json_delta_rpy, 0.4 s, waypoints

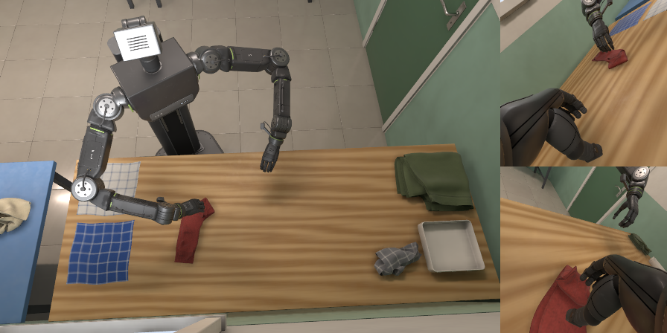R 470 -137 852, 0 0 -100, -2 100 0, 48, tips 12 9 105, 18 70 105, 3 69 105, -11 70 102, -24 71 92. L 475 240 903, 8 -12 -99, -57 81 -14, 52, tips 12 -7 105, 18 -71 105, 3 -72 105, -11 -72 102, -23 -72 92. Base. Camera 909 -119 2217, -32 20 -92, 54 84 0

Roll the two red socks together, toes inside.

{"right": {"position": {"x": -0.1, "y": 33.8, "z": 0.6}, "rotation": {"roll": -8.6, "pitch": -0.1, "yaw": 0.0}, "grip": 0.32, "thumb": {"thumb_x": 1.5, "thumb_y": 21.9, "thumb_z": -2.9}, "index": {"index_x": -0.5, "index_y": -12.1, "index_z": -1.0}, "middle": {"middle_x": 0.0, "middle_y": -7.5, "middle_z": -1.0}, "ring": {"ring_x": 0.0, "ring_y": -5.4, "ring_z": 0.0}, "little": {"little_x": 0.5, "little_y": -5.5, "little_z": 0.0}}, "left": {"position": {"x": 0.1, "y": 0.7, "z": -0.2}, "rotation": {"roll": 0.1, "pitch": 0.0, "yaw": -0.8}, "thumb": {"thumb_x": 0.1, "thumb_y": -1.1, "thumb_z": 0.0}, "index": {"index_x": 0.0, "index_y": 0.2, "index_z": 0.0}, "middle": {"middle_x": 0.0, "middle_y": 0.7, "middle_z": 0.1}, "ring": {"ring_x": 0.0, "ring_y": 0.2, "ring_z": 0.0}, "little": {"little_x": -0.7, "little_y": -2.9, "little_z": -1.5}}, "base": {"forward": 0.5, "left": 0.6, "turn_left": -0.1}}
